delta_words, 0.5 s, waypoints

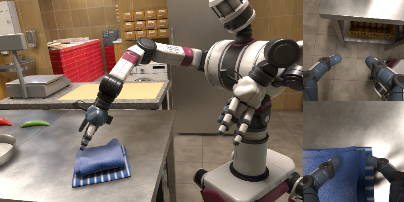R -284 415 800, -51 82 -24, -24 13 96, 42, tips 0 -31 145, 23 102 129, 0 28 146, -23 101 130. L 179 296 630, -56 82 12, 20 0 98, 39, tips 0 29 145, 23 -103 129, 0 -28 147, -23 -102 129. Camera 446, -3 32 95, 100 8 0

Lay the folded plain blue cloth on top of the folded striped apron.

R left 5 down 16 away 9 tipnear 6 cw 2 tipright 5 open 1t500500501i500500499m500501500r500502498 L right 0 close 1t500500500i500501500m500500500r500500500
